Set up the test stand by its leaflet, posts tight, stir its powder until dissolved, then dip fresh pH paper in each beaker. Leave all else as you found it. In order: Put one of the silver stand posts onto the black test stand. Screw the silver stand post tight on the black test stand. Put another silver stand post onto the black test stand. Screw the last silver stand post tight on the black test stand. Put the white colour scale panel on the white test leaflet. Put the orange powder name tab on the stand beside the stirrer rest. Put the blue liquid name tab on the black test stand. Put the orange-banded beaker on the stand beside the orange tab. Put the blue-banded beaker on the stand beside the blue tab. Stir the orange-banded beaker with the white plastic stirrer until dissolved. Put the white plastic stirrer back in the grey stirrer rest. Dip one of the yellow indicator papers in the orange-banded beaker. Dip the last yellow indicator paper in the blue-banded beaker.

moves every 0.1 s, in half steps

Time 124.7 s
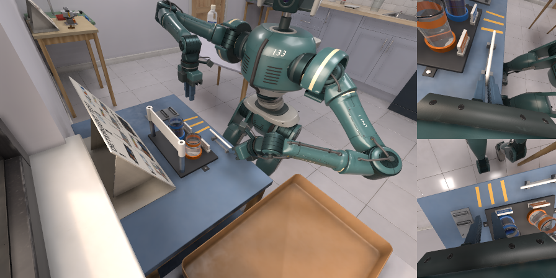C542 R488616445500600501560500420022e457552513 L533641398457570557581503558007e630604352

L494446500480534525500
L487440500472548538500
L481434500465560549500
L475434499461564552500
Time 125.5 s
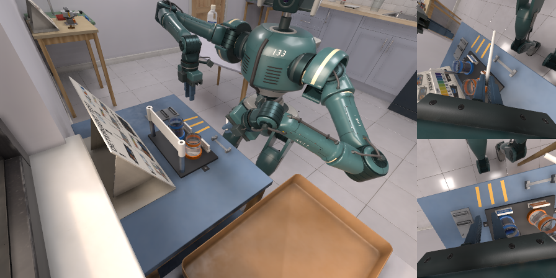C542 R488616445500600501560501420022e457552513 L522614397457570557563568463007e616601348

L462442499461564552500
L460444498461564552500
L458444498461564552500
L456444499461562552500
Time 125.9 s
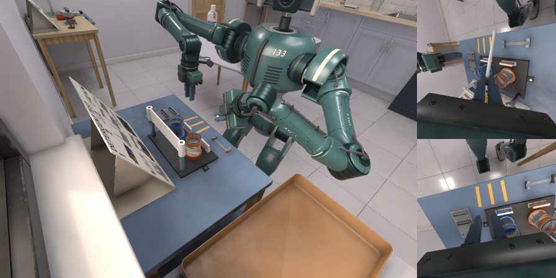C542 R488616445500600501560501420022e457552513 L513602397457570557507565425007e602599347

L455448497460562552500
L453450498460564552500
L451450498461564552500
L449452497461564552500e442472507
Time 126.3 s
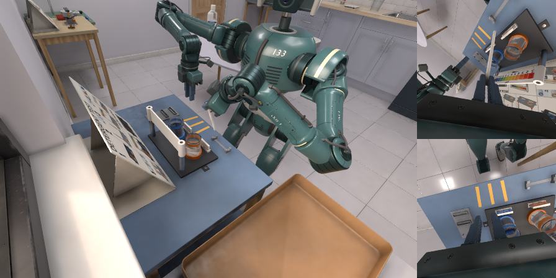C542 R488616445500600501560501420022e457552513 L503591396457570557448532421007e588595348

L449456497463560551500
L456472499471548540500
L464492499479532527500
L479524498490516514500
